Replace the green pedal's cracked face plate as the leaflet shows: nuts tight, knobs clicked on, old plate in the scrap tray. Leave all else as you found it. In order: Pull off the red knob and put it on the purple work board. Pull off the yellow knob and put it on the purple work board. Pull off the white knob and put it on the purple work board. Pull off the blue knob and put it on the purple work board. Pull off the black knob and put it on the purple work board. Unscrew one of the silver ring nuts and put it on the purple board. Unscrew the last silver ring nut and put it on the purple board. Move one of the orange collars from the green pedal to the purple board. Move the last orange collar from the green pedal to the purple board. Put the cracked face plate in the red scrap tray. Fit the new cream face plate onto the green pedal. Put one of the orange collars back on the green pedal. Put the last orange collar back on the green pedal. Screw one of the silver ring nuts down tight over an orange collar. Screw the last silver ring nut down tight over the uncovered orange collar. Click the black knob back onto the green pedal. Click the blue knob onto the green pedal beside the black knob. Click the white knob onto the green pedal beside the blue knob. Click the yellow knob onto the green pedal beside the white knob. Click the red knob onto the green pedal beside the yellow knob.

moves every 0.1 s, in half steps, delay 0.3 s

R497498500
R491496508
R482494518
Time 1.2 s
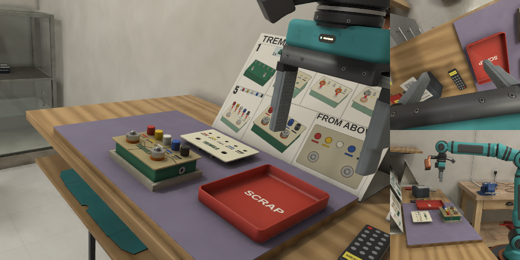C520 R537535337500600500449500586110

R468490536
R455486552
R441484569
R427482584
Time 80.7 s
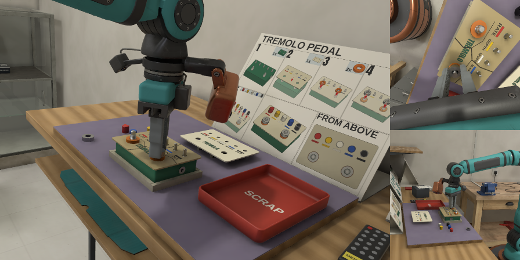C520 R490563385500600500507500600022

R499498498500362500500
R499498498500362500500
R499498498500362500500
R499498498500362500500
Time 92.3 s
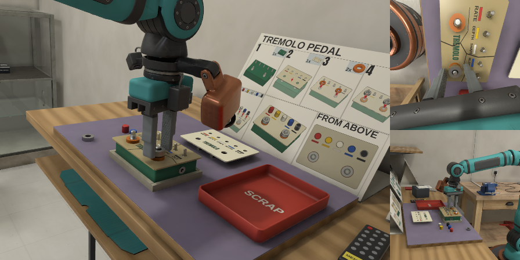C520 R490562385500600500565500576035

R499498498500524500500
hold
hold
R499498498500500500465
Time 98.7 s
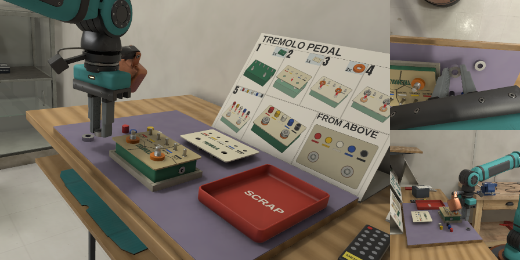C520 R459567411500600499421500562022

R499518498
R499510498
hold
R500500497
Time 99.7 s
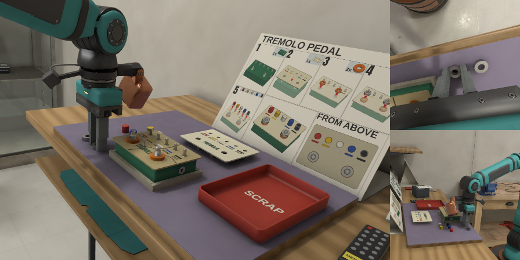C520 R458574412500600500437500578022

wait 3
R500486497
R500474497501504502500
R502458496501522502500
R505448496500546500500
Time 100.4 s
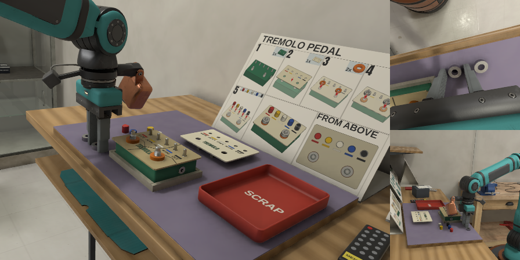C520 R458575412500600500437500578035

R515438490500578500500
R530432482500606500500
R549432471500622500500
R564442464500628500500
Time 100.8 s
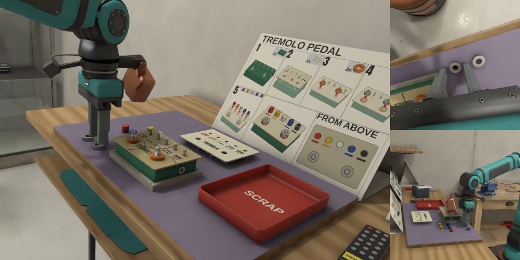C520 R458569412500600500446500584035

R570458461499630498500
R568476462499626498500
R555494469497608500500
R541506478500584500500
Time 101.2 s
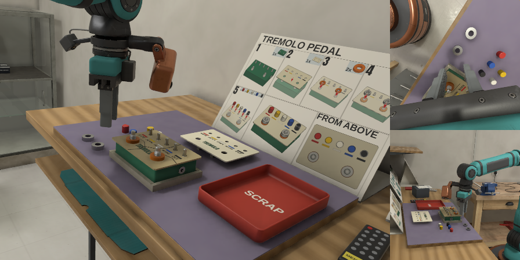C520 R465558408500600501511500599035

R524512488500550500500
R511512491
R502508496
hold
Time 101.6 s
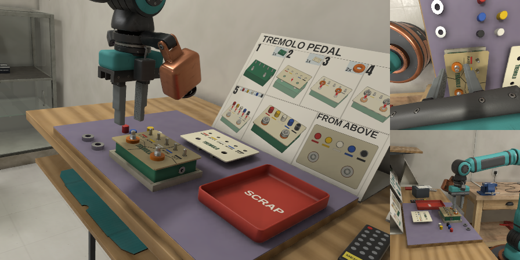C520 R476556403500600500571500570035

hold
hold
R497504497
R497510497
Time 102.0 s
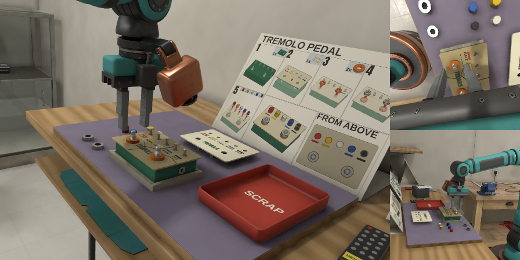C520 R477558402500600500578500563035

R497518497
R499524498
R499524498
R499522498
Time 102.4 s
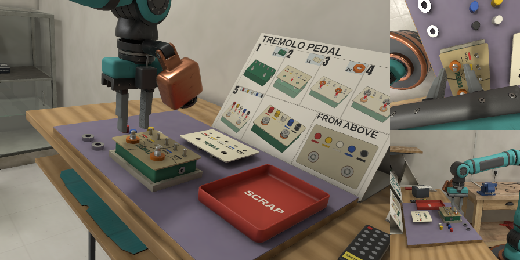C520 R477559402500600500578500563035

R499516498
R499510498
hold
R500500497
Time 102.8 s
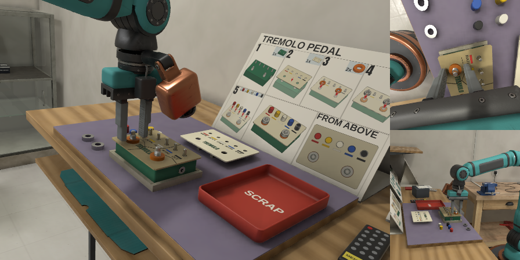C520 R477563402500600500578500563035

R500498497499500498465
hold
R499498498500500500500
hold
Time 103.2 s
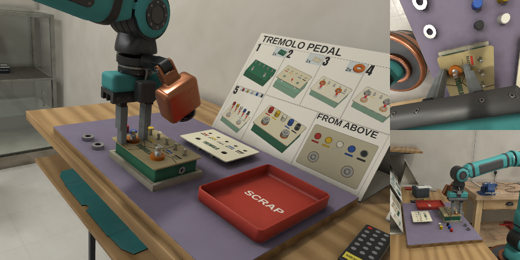C520 R477565402500600500578500563035

hold
hold
R499486498
R499474498
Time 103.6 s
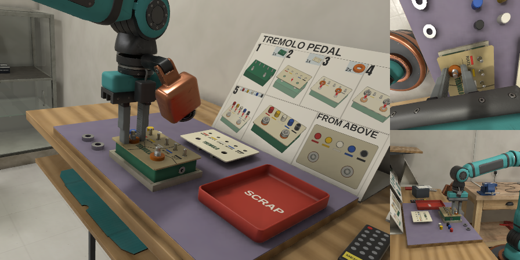C520 R477565402500600500578500563025

R499458498
R496450501
R484448519
R471456540
R457490566
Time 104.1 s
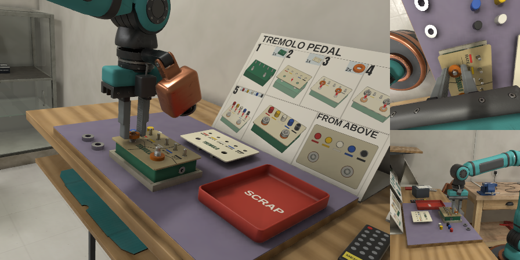C520 R477561402500600500578500563025

R449528581
R444558585
R447570580
R455570565
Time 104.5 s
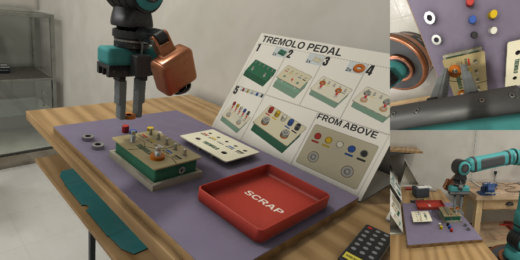C520 R473554408500600500578500563025

R467566547
R480552525
R491538511
R497524500
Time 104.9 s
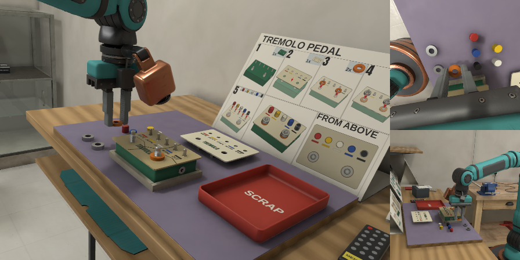C520 R464566422500600499577500563025

R500514497
R500506497
R500502497500500500512
hold
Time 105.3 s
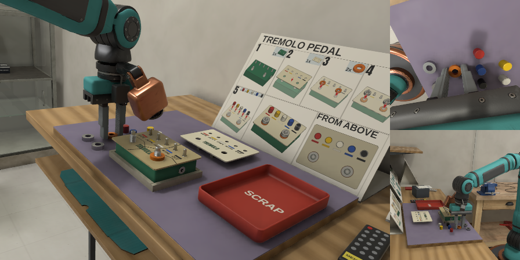C520 R462574426500600500578500563025

hold
hold
hold
hold
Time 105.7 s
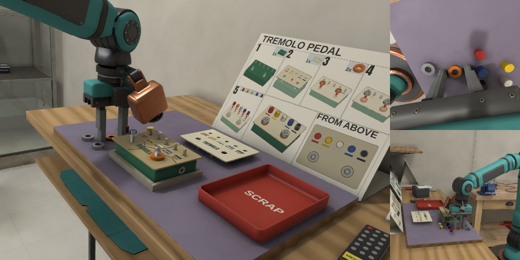C520 R462575426500600500578500563037

R499488498
R500474494
R510458484
R521448466
R538442443
R551442424
R562446410
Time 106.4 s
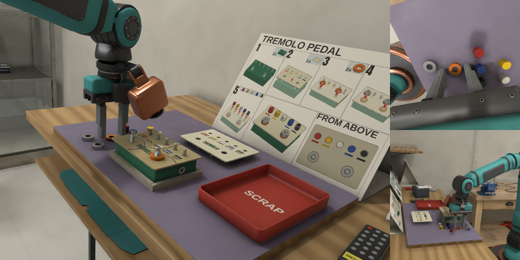C520 R462572425500600500577500563037

R567450403
R570456397
R572460396
R568470402
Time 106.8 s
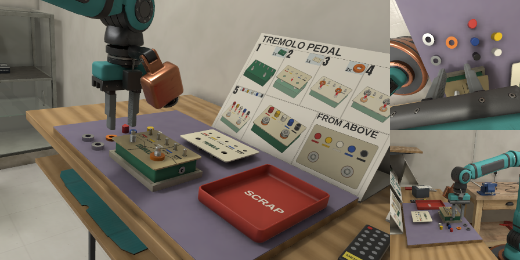C520 R470562414500600500578500563037

R564480408
R549496426
R537508445
R522516468
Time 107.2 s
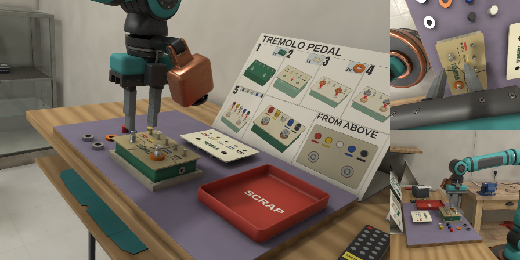C520 R482556396499600500578500563037

R510516484
hold
hold
hold
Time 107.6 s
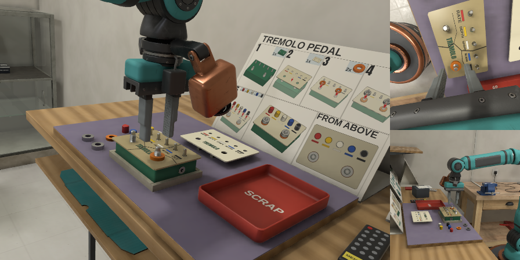C520 R490556386499600500578500563037

R500504500
R500510500
R500520500
R499524498
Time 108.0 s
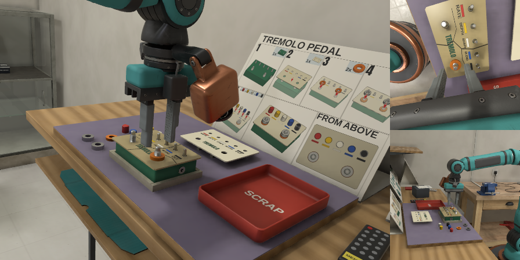C520 R490558385500600500578500563037

R499526498
R499522498
R499516498
R499510498
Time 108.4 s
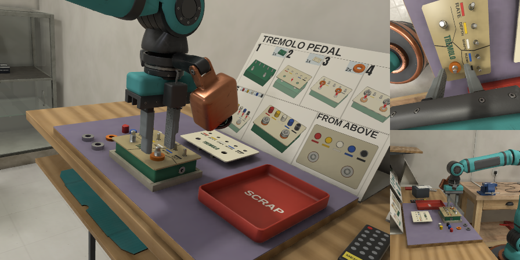C520 R490561385500600500578500563037

hold
hold
hold
R497498500500500500463
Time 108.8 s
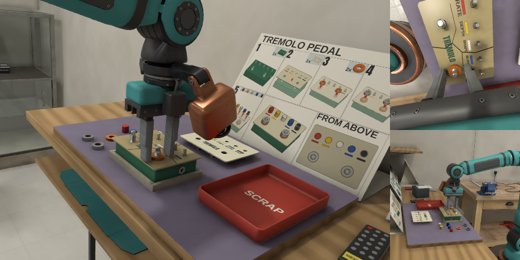C520 R490564385500600500578500563037

hold
hold
hold
hold
hold
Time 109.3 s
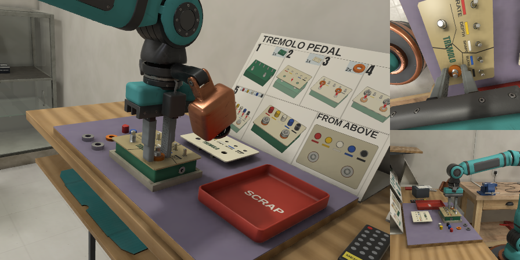C520 R490565385500600500578500563025

R499488498
R499474498
R499458498
R497446500
R486438517
R470440539
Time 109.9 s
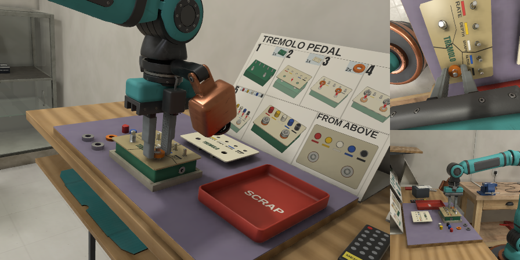C520 R490562385500600500578500563025

R451462569
R437494589
R429524601
R429544601
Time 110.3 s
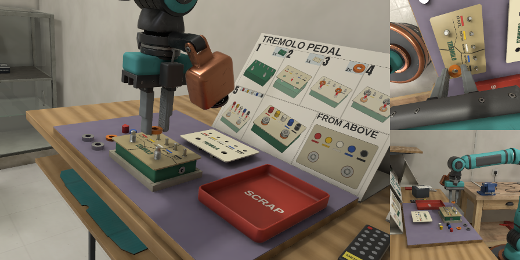C520 R487553390500600500578500563025

R432560593
R440572583
R453574565
R468570543
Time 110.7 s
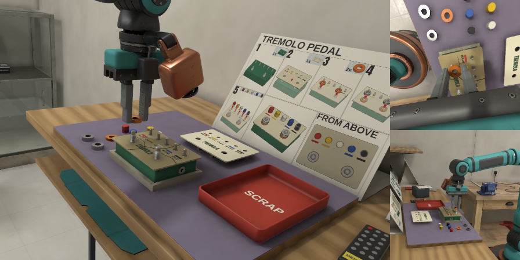C520 R476557407500600499578500563025

R481558521
R492542507
R497526500
R500516497
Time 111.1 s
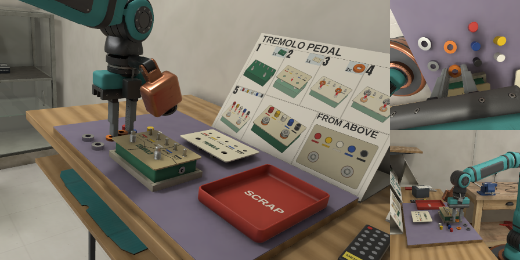C520 R468570418500600499577501563025

R500508497
R500502497502500499512
hold
hold
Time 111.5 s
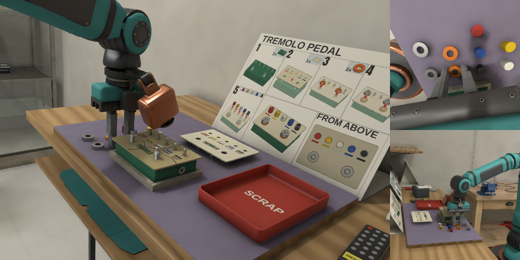C520 R468575418500600500578500563025

hold
hold
hold
hold
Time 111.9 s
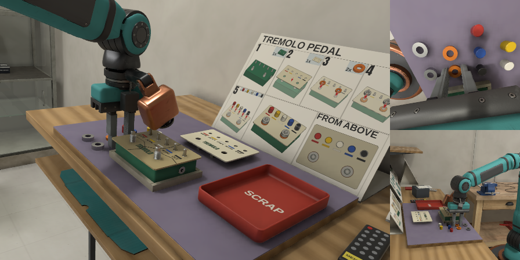C520 R468575418500600500578500563025

hold
R499488498
R500474497
R502456493500500500500
R511442485500500500503
R526434469
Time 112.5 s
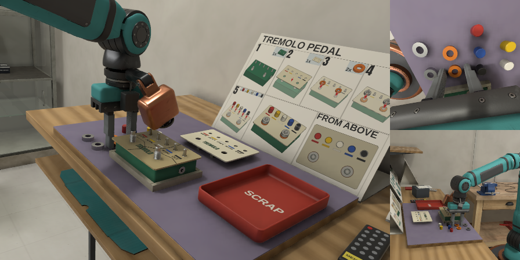C520 R468574418500600500578500563037

R543430455500500500535
R557436440
R565446431500500500540
R568460428500500500534
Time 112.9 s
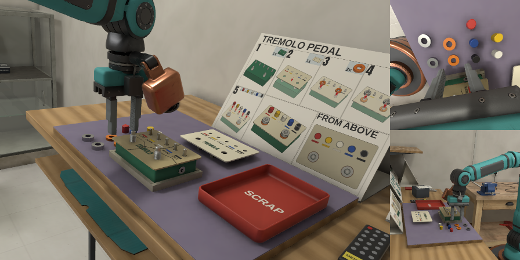C520 R471565415500600500578500563050

R563474432500500500516
R552490444
R539502456499500498500
R522510473
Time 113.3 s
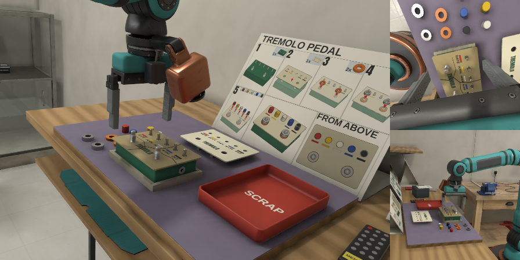C520 R482556404500600500577500563110

R510512487
hold
hold
hold
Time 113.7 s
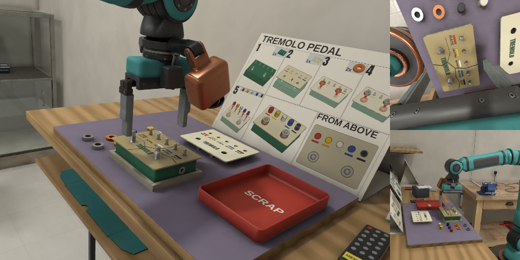C520 R488557397500600500577500563110

hold
R499504498
R499512498
R499522498
R499530498
R499530498
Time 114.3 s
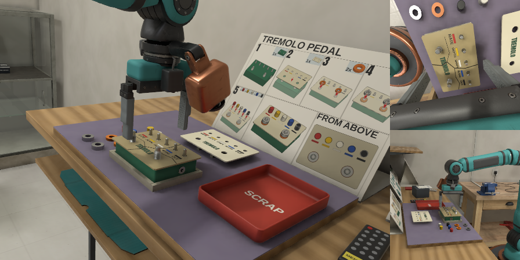C520 R488558397500600500578500563110

R499526498
R499518498
R499510498
R499504498
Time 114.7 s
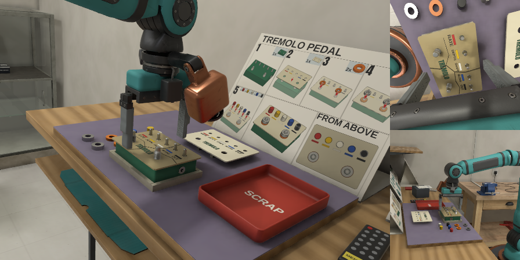C520 R488563397500600500578500563110

hold
hold
R500498497500500500460
R500498497500500500460
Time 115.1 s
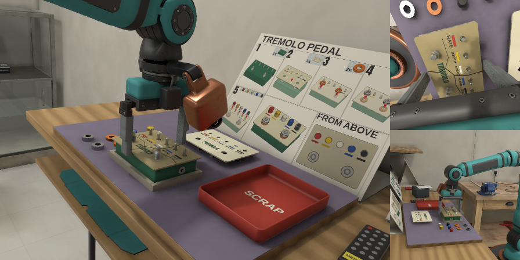C520 R488565397500600500578500563110

R499498498500500500490
R499498498500500500490
R499498498500500500490
hold
